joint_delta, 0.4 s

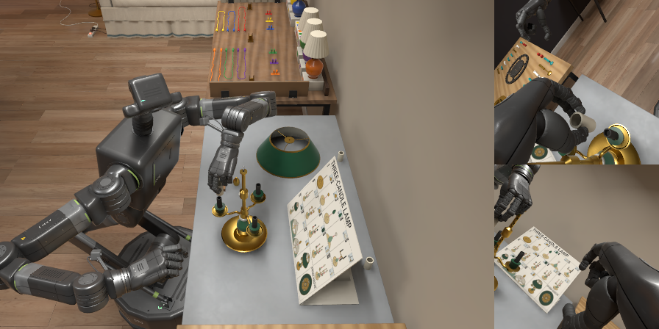R joints 106 116 -82 118 162 -49 -67, 368 -372 297, 47 52 -71, 48 52 70, 37, tips 15 11 113, 15 83 114, 6 44 74, -10 40 66, -21 39 59. L joints 107 22 -64 112 106 -76 1, 351 -54 281, -1 0 -100, 6 100 0, 17, tips 15 -31 124, 24 -63 125, 6 -63 125, -10 -42 56, -22 -42 51. Torso joints 161. Base. Camera 732 -849 1197, -25 68 -69, 94 34 0

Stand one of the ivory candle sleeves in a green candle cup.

R500500499499500500499499t500500500m500500500r500500500l501500500 L472508484522471518499485t501488497i499507498m500506498r500500500l500500500 B500500500
